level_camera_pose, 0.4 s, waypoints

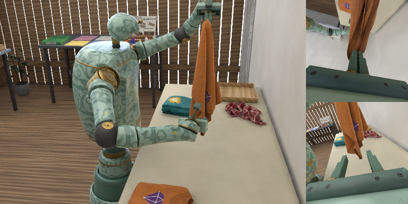R 174 619 1230, 30 23 92, 95 -1 -31, 50. L 246 270 1504, -14 58 -80, 99 0 -17, 3. Base. Camera 919, -1 40 92, 100 3 0
R543655558530523592595499469050 L561568626486558420599500483003 B500500500

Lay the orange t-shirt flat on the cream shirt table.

R541654554530523593595499470050 L561567626486558419599500484000
